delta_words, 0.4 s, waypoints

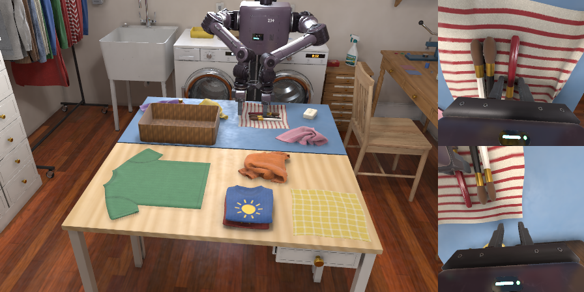R 110 798 1676, 0 100 0, -10 0 -100, 31. L 250 854 1770, 0 100 0, 11 0 99, 30. Base. Camera 870, 0 51 86, 100 0 0

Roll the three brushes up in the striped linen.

R down 1 near 1 L right 2 up 32 near 4 tipaway 0 B500500500
